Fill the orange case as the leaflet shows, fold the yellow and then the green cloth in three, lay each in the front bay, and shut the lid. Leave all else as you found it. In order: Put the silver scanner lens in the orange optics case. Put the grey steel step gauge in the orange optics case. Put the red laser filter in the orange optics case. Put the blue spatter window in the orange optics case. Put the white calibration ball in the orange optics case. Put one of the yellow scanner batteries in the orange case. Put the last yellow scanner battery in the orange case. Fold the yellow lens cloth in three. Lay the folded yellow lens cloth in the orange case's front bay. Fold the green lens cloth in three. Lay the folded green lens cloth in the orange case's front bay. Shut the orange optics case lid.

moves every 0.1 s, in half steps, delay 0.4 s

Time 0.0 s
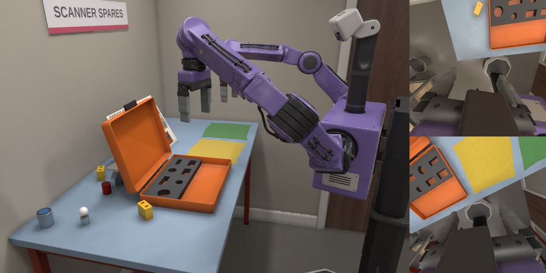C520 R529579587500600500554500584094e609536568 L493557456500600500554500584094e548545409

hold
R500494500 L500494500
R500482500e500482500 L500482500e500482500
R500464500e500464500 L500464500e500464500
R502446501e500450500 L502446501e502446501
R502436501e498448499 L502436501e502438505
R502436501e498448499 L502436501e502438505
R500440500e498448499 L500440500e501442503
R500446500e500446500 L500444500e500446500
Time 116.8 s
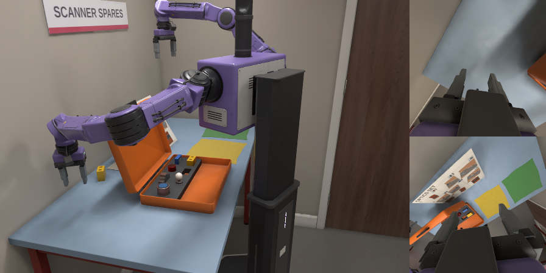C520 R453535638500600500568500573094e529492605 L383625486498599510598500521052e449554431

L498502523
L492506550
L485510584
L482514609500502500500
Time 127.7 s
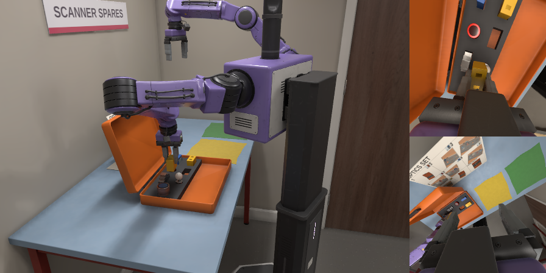C520 R469535615500600500565500576094e547492586 L465625524501600509599500485029e445538444

L520562531502504501500e501542554
L508560514
L502542505
L499522502
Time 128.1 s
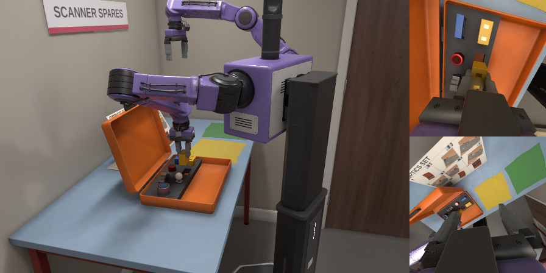C520 R469535615500600500565500576094e547492586 L477629543503600509597500474029e441536470

hold
hold
L500500500
hold
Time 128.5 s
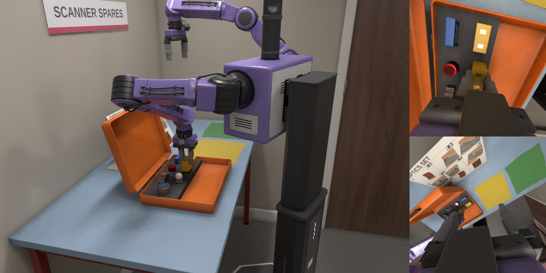C520 R468535615500600500565500576094e546493586 L479638546503599510596500473029e441542477

L496500499
L493500497
L491500495500498500500
L493504495
L495508496
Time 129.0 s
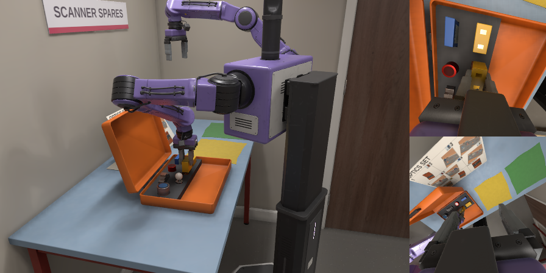C520 R469535615500600500565500576094e546493586 L479638546502599510596500473029e441542477

L498512499
L500514500
L500514500
L500512500
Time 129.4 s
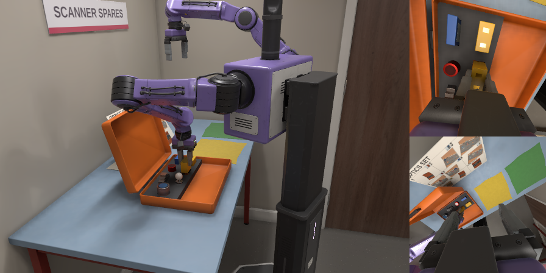C520 R469535615500600500565500576094e546493586 L478639545502599510596500474029e441542476

L500512500
L500512500
L500514500
L500514500
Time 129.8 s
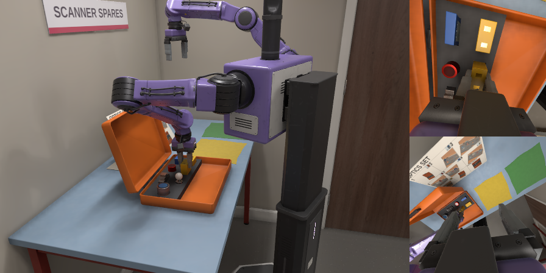C520 R469535615500600500565500576094e546493586 L477641545502599510597500474029e441544477

L500514500
L500512500
L500512500
L500512500
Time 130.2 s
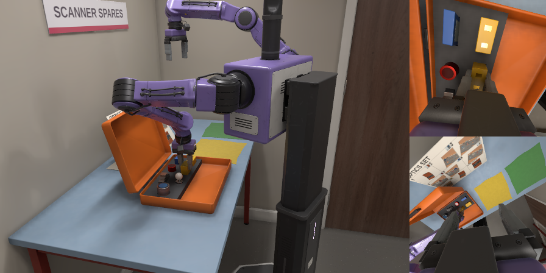C520 R469535615500600500565500576094e546493586 L477643545502599510597500474029e441545477

hold
hold
hold
L500498500
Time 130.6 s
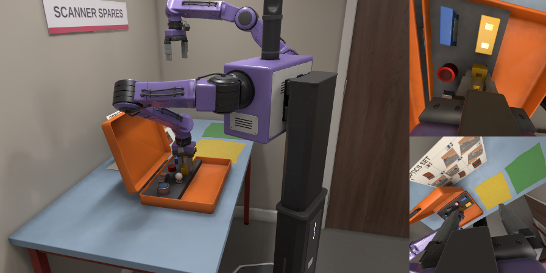C520 R469535615500600500565500576094e546493586 L477646545503599510597500474029e441546478

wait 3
R518518505500488500494 L500500500500500500510
R537540510500476500485 L500500500500500500509
R559560514500464500500
R571572516500458500491 L502496501
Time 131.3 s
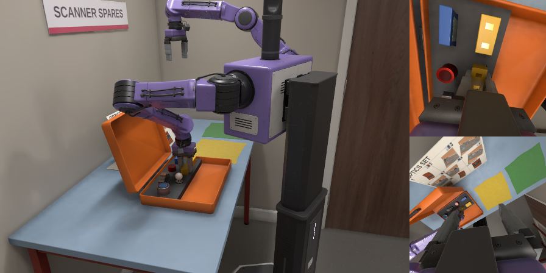C520 R469535615500600500565500576094e546493586 L477646545503599510597500474029e441546478

R576576518500452500500 L502476501
R576580518500450500491 L502452501
R576580518500450500500 L506420502e498454482
R579582517500452500492 L514402508e501448485
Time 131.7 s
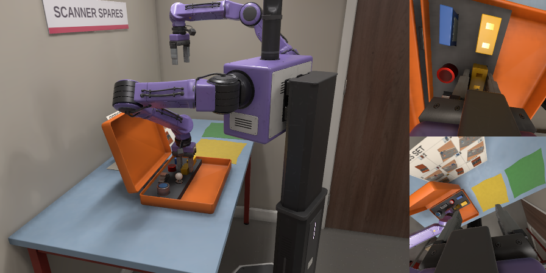C520 R473540616500600500556500583079e552489587 L477646545503599510597500474038e441546478

R579582517500452500500 L542412525497502501500
R579582517500450500491 L572438542496504500500
R578580519500450500500 L596466556493504502500e525476608
R578582521500450500491 L608486565493504502497e539490628
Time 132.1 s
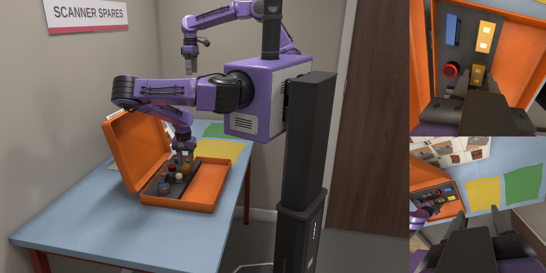C520 R487555620500600500529500596053e563484590 L478638545503599510596500474038e441542477

R576582520500452500500 L614496567493504502500e547500629
R576582518500452500500 L616500567496504500500e561502628
R577580516500452500500 L614500565496504500500e565508617
R577580516500450500500 L614500565496504500500e575510612
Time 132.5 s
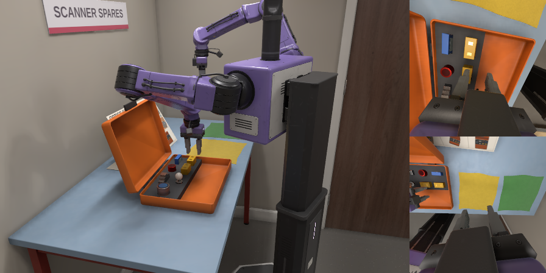C520 R500568623500600500501500600035e573483597 L489628552502600508596500472038e443535485

R576582518500450500500 L616500567496504500500e581512603
R576582518500450500500 L614500567496506500500e589520598
R576582518501452498500 L610506565496506500500e593524589
R576582518501452498500 L601514560497504501500e587526574
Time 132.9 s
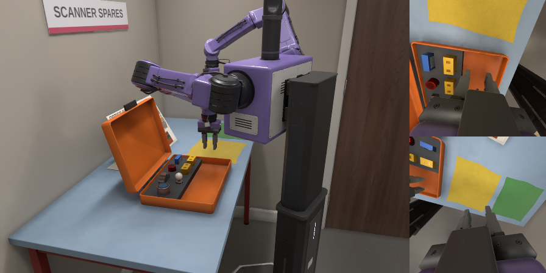C520 R512582627500600500474500596035e582486604 L507628564501600504595500470035e451535507

R577580516500452500500 L579534545497502501500e573534556
R577580516500450500500 L551552528e552542537
R577580516500450500500e538532525 L525562514500502500500e533546521
R575582518500452500500e550550536 L509558505e517540511
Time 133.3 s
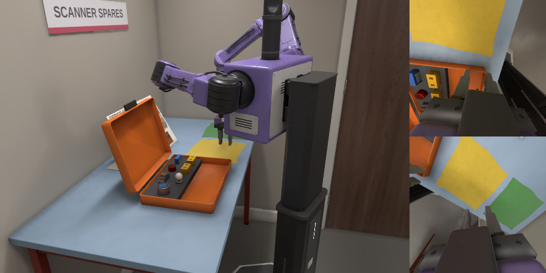C520 R524595630500600500448500585035e590491612 L525628575500600500595500467035e465538523

R575582518500452500500e555554536 L502540501
R575582518502452501500e558560533
R573584517502452501500e548558527
R567584515502454501500e538556523 L500502500
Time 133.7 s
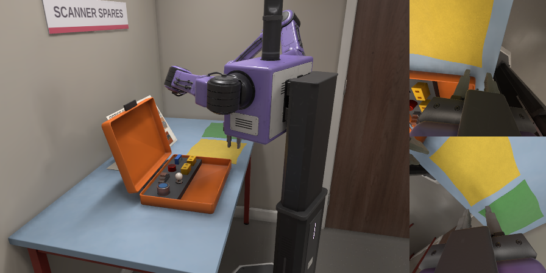C520 R537609634500600499426500567035e598498618 L534636580500600499594500466035e475544531

R550586510500466500500e518554526
R534584506501480498500e496550526
R518578505e482544525
R508566501e477538521
